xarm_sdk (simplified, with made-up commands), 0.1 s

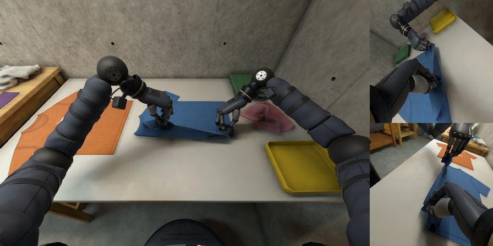R 483 -163 65, -38 0 -92, 0 100 0, 0, tips 15 37 125, 22 52 126, 5 52 126, -12 47 122, -28 49 109. L 477 79 126, -1 0 -100, -18 98 0, 0, tips 15 -39 125, 21 -53 126, 3 -50 126, -12 -47 122, -28 -49 109. Base. Head 0 49. Camera 130 0 511, 66 0 -75, 0 -100 0
right.set_servo_cartesian([482.7, -162.7, 65.4, -179.9, -22.3, 180.0])
right.set_gripper_position(0)
right.move_thumb(14.9, 37.3, 124.5)
right.move_index(22.2, 51.8, 125.9)
right.move_middle(4.9, 52.1, 125.9)
right.move_ring(-12.5, 47.2, 122.1)
right.move_little(-27.9, 49.1, 109.4)
left.set_servo_cartesian([476.5, 79.1, 126.5, -180.0, -0.5, -169.8])
left.set_gripper_position(0)
left.move_thumb(14.8, -39.0, 125.0)
left.move_index(21.0, -53.4, 126.4)
left.move_middle(3.2, -50.1, 125.7)
left.move_ring(-12.5, -47.2, 122.0)
left.move_little(-27.9, -49.2, 109.4)
base.move(0.0, 0.0, 0.0)
head.move(0.0, 48.7)

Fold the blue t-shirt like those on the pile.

right.set_servo_cartesian([482.1, -163.1, 65.9, -179.7, -22.2, 180.0])
right.move_thumb(20.3, 75.9, 103.9)
right.move_index(18.4, 29.9, 114.8)
right.move_middle(4.7, 40.7, 120.0)
right.move_ring(-12.5, 47.0, 122.1)
right.move_little(-27.7, 49.4, 109.4)
left.set_servo_cartesian([475.3, 79.3, 126.4, -180.0, -0.2, -169.8])
left.set_gripper_position(4)
left.move_thumb(20.2, -78.4, 102.9)
left.move_index(19.0, -30.1, 115.0)
left.move_middle(5.1, -37.6, 118.9)
left.move_ring(-12.5, -47.9, 122.0)
left.move_little(-27.8, -49.4, 109.4)
base.move(0.1, 0.0, 0.0)
